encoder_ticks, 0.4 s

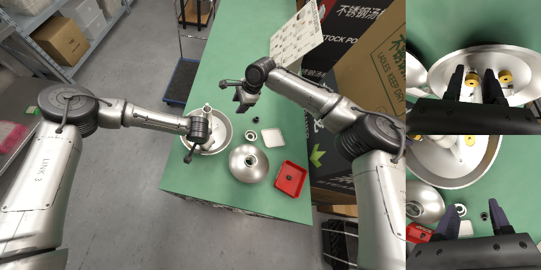R joints 81 26 -89 74 92 -78 -55, 621 -124 190, -4 19 -98, 98 20 0, 52. L joints 87 18 -117 101 72 -56 53, 480 15 92, 15 -12 -98, 61 79 0, 33. Torso joints 467. Base. Camera 221 4 715, 43 3 -90, 6 -100 0
2973,2349,1032,2886,3098,1156,1417,52,3041,2248,714,3198,2863,1410,2657,33,467,0,0,2048

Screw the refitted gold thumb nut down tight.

2971,2349,1032,2885,3097,1158,1416,52,2993,2200,772,3166,2822,1245,3281,33,469,0,0,2048
